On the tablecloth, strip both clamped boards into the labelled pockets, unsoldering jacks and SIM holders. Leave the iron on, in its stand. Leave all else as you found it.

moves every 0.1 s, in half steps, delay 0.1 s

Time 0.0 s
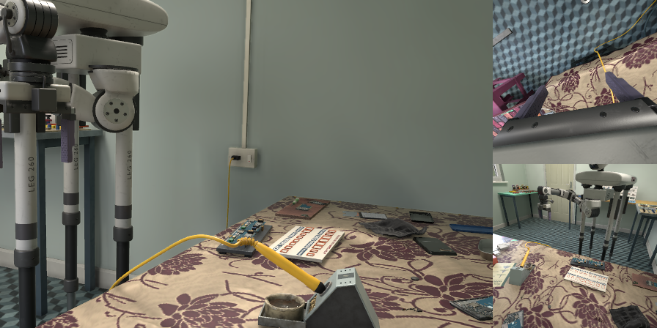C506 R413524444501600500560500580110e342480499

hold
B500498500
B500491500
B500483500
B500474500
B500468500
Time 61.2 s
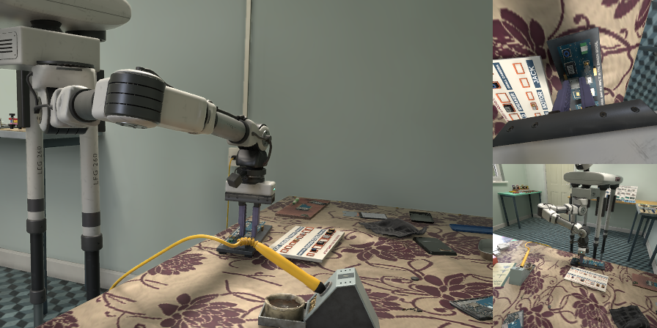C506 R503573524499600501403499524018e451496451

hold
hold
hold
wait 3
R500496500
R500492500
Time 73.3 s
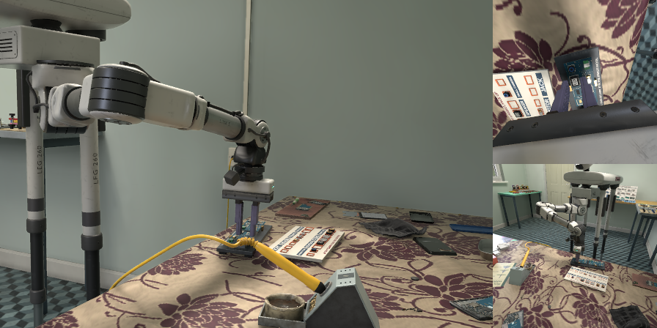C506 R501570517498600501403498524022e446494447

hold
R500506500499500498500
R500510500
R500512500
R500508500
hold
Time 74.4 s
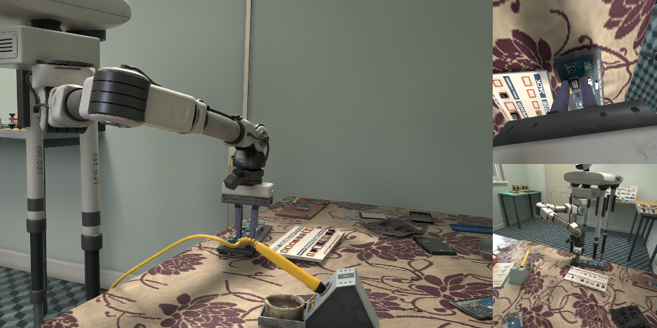C506 R501573517499600501403499523022e446495447

hold
hold
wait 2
R500492500
R503484501
R521474501500504500500
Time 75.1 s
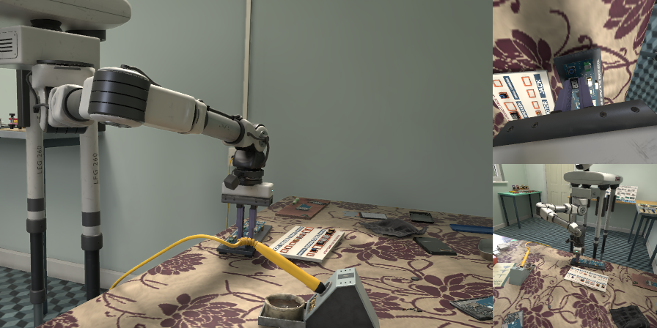C506 R501572517499600501403499523014e446495447

R542474499500506500500
R571484498499508498500e533492526
R590494497501510497500e545502535
R601500496501512497500e550508542
R602504497501512497500e549516543
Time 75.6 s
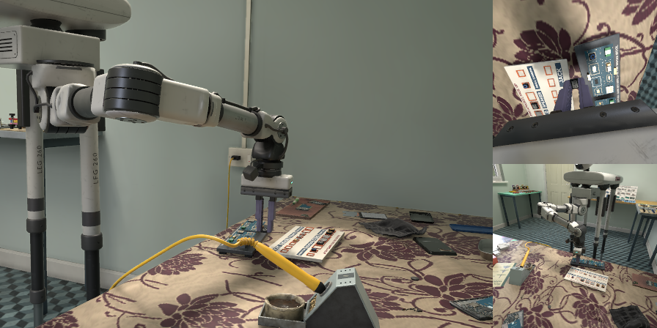C506 R515568517499600501404499529014e452494452

R602508497498512496500e552518550
R597512496498510496500e548516550
R575520498499508498500e537518542
R551526499499506498500e528516533
R526522498e513512516
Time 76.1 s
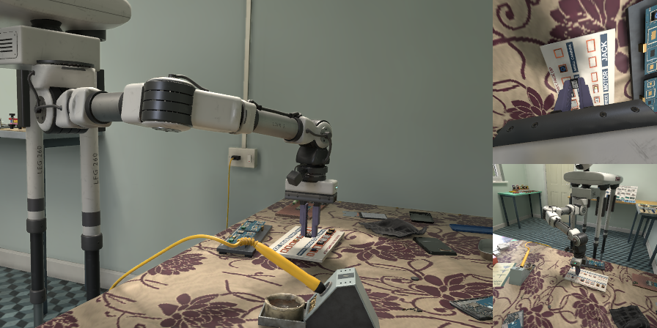C506 R539570516500600501407500538014e465498464

R511514499
R502506499
hold
hold
hold
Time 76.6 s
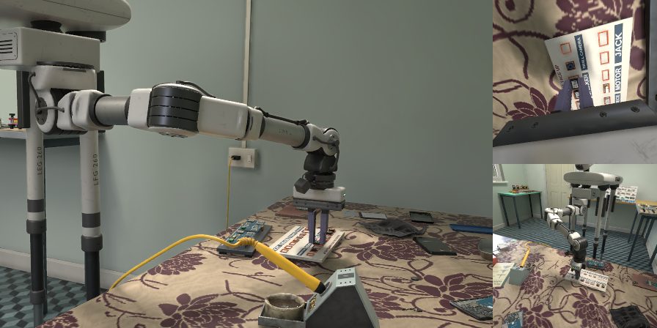C506 R542574516501600500408501539014e467500466

R501506502
R501510502
R501512502
R500508500500500500510
R500504500500500500508
hold
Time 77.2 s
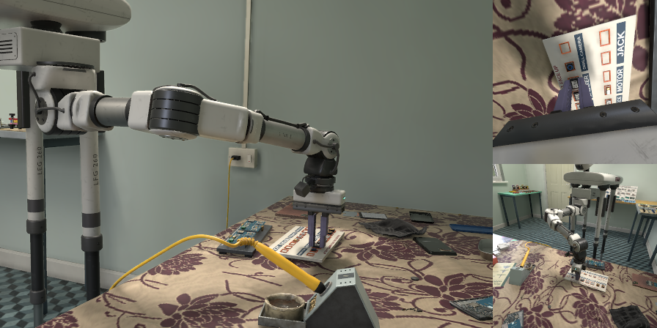C506 R543576516501600500408501539014e467501466

hold
hold
hold
hold
hold
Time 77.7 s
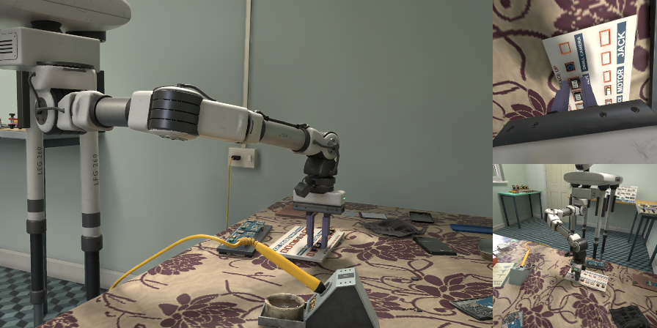C506 R543576516501600500408501539022e467501466

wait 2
R500492500
R497482499500500500491
R476470501500498500500
R450464503500496500500
R422472506501492502500e459474454
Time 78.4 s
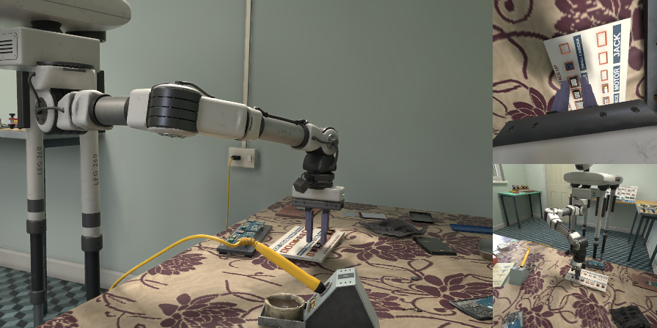C506 R541572516501600500408501539022e466500465

R401486508501490502500e452476450
R392494508501488502500e447482449
R387498508502488504500e447486453
R389498507502490504500e446486456
R392498508499490503500e449486461
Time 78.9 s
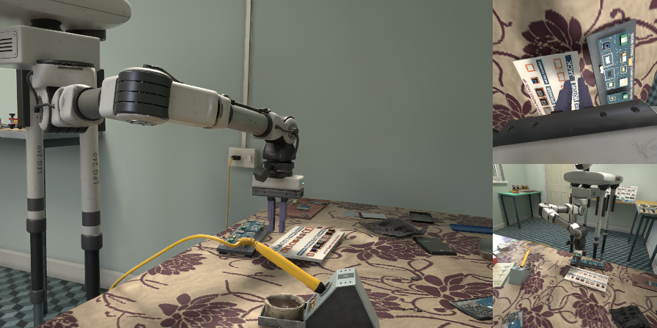C506 R516568518501600501405500530013e453494453

R409504506499490503500e461494473
R431510506e472498481
R459514503501496502500
R481512503
hold
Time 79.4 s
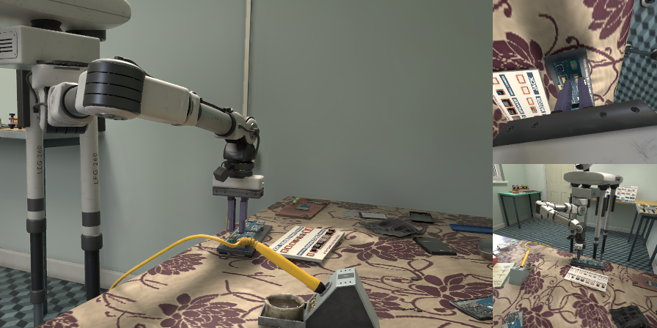C506 R495569519500600501403500524013e444492446

R500502500
hold
hold
R500508500
R500512500501502502500
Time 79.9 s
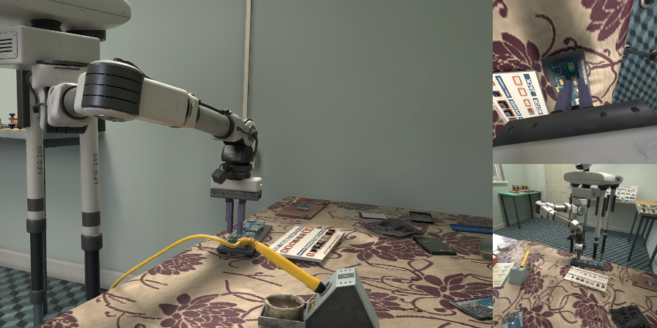C506 R495570519499600501403499523013e443493446

R500512500
R500508500
R500506500
hold
hold
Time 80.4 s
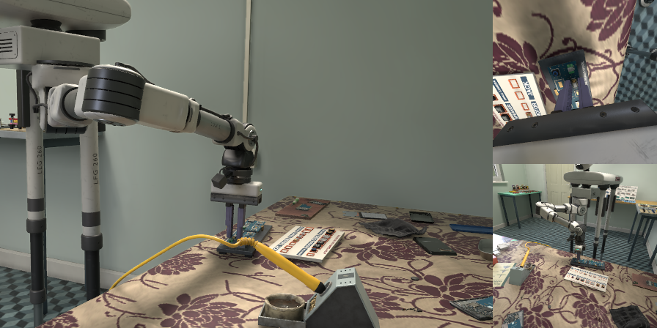C506 R495573519499600501403498524013e444494446

R500500500500500500487
hold
hold
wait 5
R500492500
R504482500
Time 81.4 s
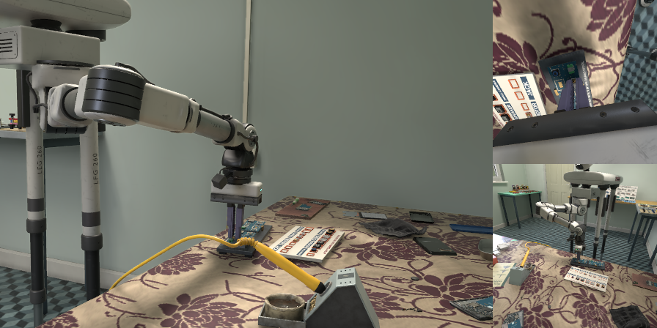C506 R495573519499600501403498524006e444495446

R525474501500502500500
R551474503499506498500
R578486507499510498500e543496532
R597498509499514498500e555504542
R606506509499514498500e557514545
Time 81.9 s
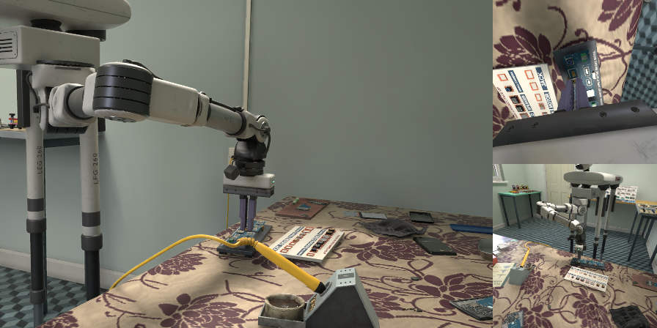C506 R504568520499600501404499528006e449493449

R603512508500514496500e552518545
R584520507500512496500e543516541
R558526504499508498500
R530524502499504498500
R512516501
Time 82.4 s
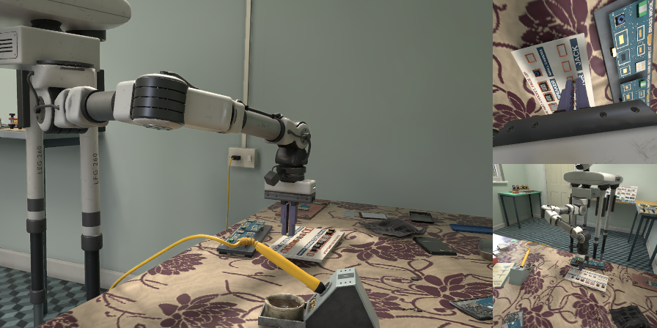C506 R527572522500600501408500539006e461497460

R504508500
hold
hold
hold
R498504501
R500510500
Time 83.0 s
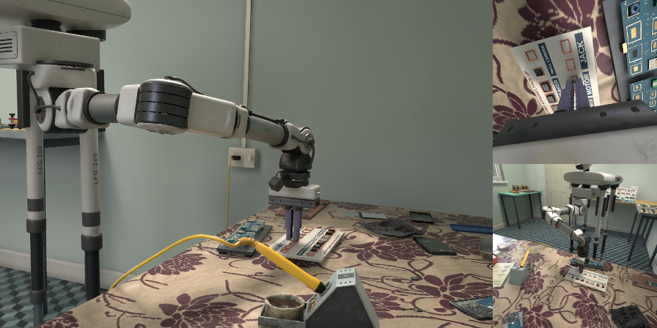C506 R529574522501600501408501539006e462498461

R500510500
R500508500500500500511
hold
hold
hold
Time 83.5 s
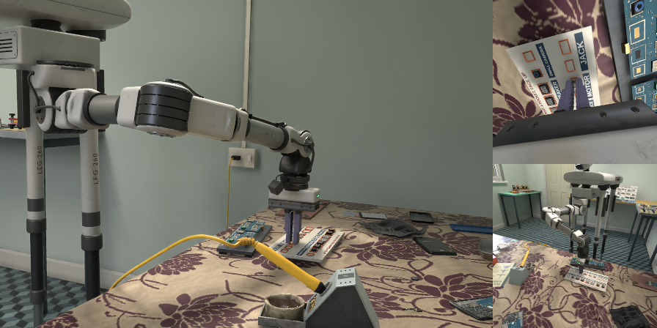C506 R529576522501600501408501539012e462500461

hold
hold
hold
hold
R500494500
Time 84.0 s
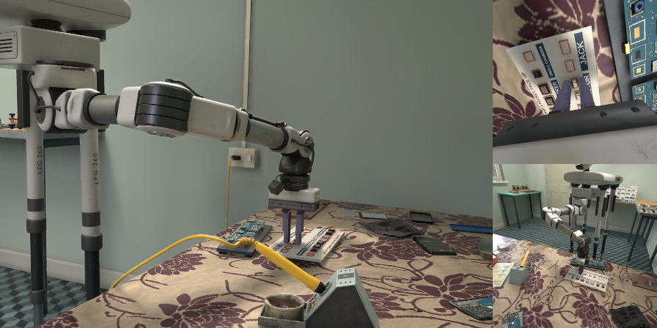C506 R529576522501600501408501539017e462500461

R497484499
R483472493500498500500
R464464487501494502500
R438470475501490502500e457474459
R418482467501486502500e443474450
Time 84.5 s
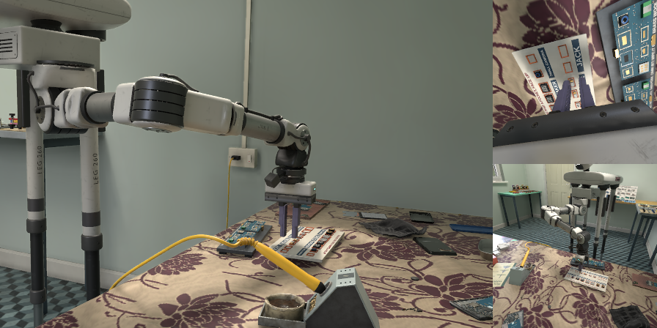C506 R525571521501600501407500537017e459497458

R408492464502486504500
R409496466502486504500
R425504471499488503500
R445510481499492503500
R470512489501496502500
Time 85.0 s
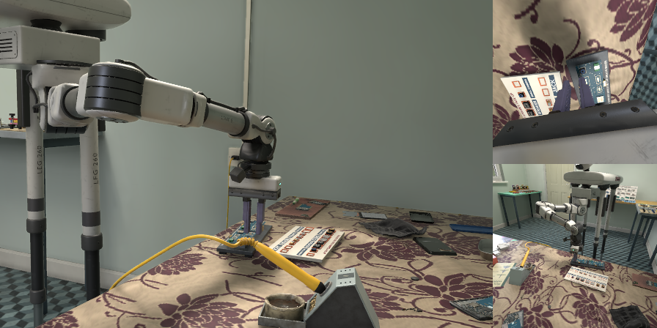C506 R504568512499600501403499526017e443493446

R488510495e490500494
R497506499
hold
hold
hold
